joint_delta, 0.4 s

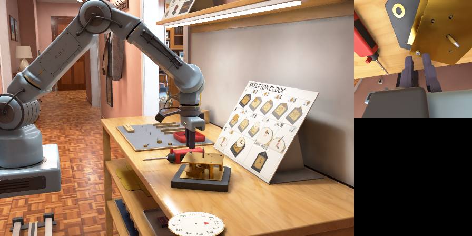R joints 28 40 6 92 -20 56 -35, 567 -234 101, 0 0 -100, -1 -100 0, 16. Torso joints 504. Base. Camera 171 -1254 387, 32 93 -19, 94 -33 0

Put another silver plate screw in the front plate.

R425449500572511475584500 B500500500
